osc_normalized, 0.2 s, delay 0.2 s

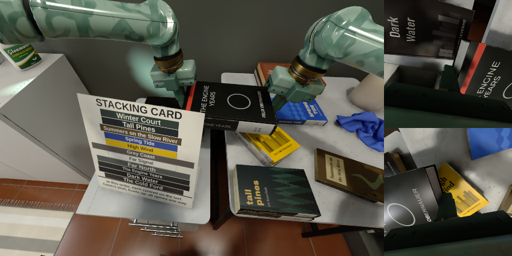R 577 -167 863, 0 18 -98, 0 -98 -18, 0. L 577 93 862, 0 -19 -98, 1 -98 19, 0. Base. Head 9 52. Camera 224 10 1191, 61 9 -78, 15 -99 0

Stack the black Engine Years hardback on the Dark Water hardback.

[0.087, 0.228, -0.080, 0.008, -0.001, 0.020, 1.00, 0.067, 0.222, -0.083, 0.009, -0.012, 0.028, 1.00, 0.000, 0.000, 0.000, 0.000, 0.000]
